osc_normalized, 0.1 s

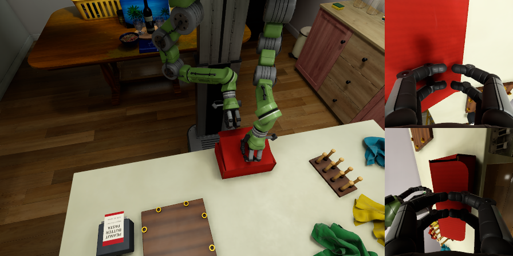R 389 -32 139, 76 0 -64, -64 2 -76, 0, tips 18 -8 130, 18 5 130, -18 6 130, -18 -7 130. L 535 -2 118, 13 -16 -98, 99 -3 14, 7, tips 18 12 130, 18 -12 131, -18 -11 131, -18 11 130. Base. Camera 960 -293 929, -61 7 -79, 14 99 -3

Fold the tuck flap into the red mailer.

[-0.043, 0.003, 0.017, -0.013, -0.041, 0.000, 1.00, 0.000, 0.000, 0.000, 0.000, 0.000, 0.000, 0.000, 0.000, 0.000, 0.000, 0.000, 0.000, 0.002, 0.000, -0.001, 0.000, 0.000, 0.000, 1.00, 0.000, -0.010, 0.000, 0.000, 0.010, -0.003, 0.000, 0.021, 0.003, 0.000, -0.007, 0.000, 0.000, 0.000, 0.000]
